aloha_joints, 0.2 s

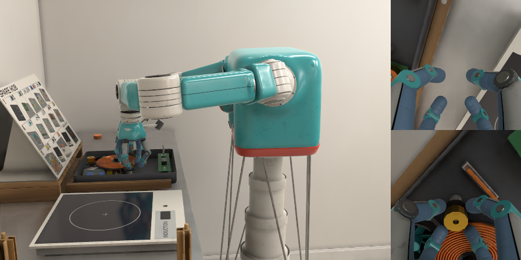R joints 69 29 -61 87 -107 95 149, 476 -88 862, -1 1 -100, -13 99 1, 35, tips 0 -24 123, 24 0 123, 0 24 123, -23 0 123. L joints 77 53 -74 110 -93 85 -124, 425 180 901, -1 0 -100, -96 28 0, 36, tips 0 25 123, 25 0 123, 0 -25 123, -24 0 123. Torso joints 421. Base. Camera 214 1383 1296, 2 -97 -24, -100 -2 0
[1.351, 0.924, -1.288, 1.921, -1.622, 1.477, -2.162, 0.29, 0.000, 0.025, 0.123, 0.025, 0.000, 0.123, 0.000, -0.025, 0.123, -0.024, 0.000, 0.123, 1.211, 0.506, -1.073, 1.516, -1.871, 1.651, 2.607, 0.27, 0.000, -0.024, 0.123, 0.024, 0.000, 0.123, 0.000, 0.024, 0.123, -0.023, 0.000, 0.123, 0.421, 0.000, 0.000, 0.000]

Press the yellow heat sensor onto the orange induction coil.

[1.351, 0.925, -1.288, 1.921, -1.622, 1.477, -2.162, 0.29, 0.000, 0.024, 0.123, 0.025, 0.000, 0.123, 0.000, -0.025, 0.123, -0.025, 0.000, 0.123, 1.211, 0.506, -1.073, 1.516, -1.871, 1.651, 2.607, 0.35, 0.000, -0.028, 0.123, 0.028, 0.000, 0.123, 0.000, 0.028, 0.123, -0.027, 0.000, 0.123, 0.421, 0.000, 0.000, 0.000]
